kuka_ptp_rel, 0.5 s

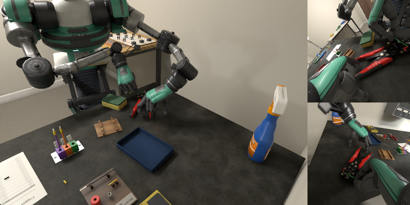R joints 64 -2 -94 107 15 -101 127, 337 192 23, 9 38 -92, 95 -31 -4, 0, tips 16 37 124, 16 52 126, 6 44 65, -10 41 58, -22 41 53. L joints 61 43 -54 74 105 -86 -87, 513 192 17, -1 -10 -100, 29 95 -10, 89, tips 13 8 123, 24 -99 126, 6 -93 125, -10 -41 66, -21 -39 59. Torso joints 224. Base. Camera 1059 -68 457, -76 36 -54, 43 90 0

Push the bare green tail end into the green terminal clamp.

R: GRIP(0.4)
R: SET_thumb({thumb_x -1.3, thumb_y 0.1, thumb_z 0.1})
R: SET_ring({ring_x 0.1, ring_y 1.6, ring_z -0.6})
L: PTP_REL {A1 -0.15, A2 0.66, A3 0.22, A4 0.62, A5 -0.12, A6 0.24, A7 0.80}
L: GRIP(81.9)
L: SET_thumb({thumb_x 2.1, thumb_y -1.5, thumb_z 1.5})
L: SET_index({index_x -0.1, index_y 1.4, index_z 0.4})
L: SET_middle({middle_x 0.0, middle_y -2.8, middle_z 0.0})
